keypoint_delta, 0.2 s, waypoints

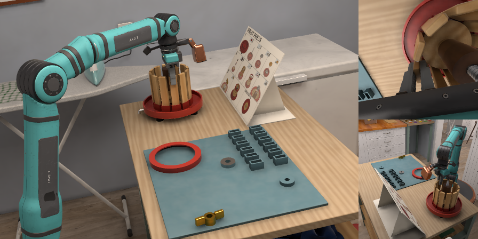R -97 662 1730, 0 100 0, -20 0 98, 10. Base. Camera 820, -5 43 90, 99 11 0

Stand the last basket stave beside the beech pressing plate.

R499500501504499485498499514 B500500500
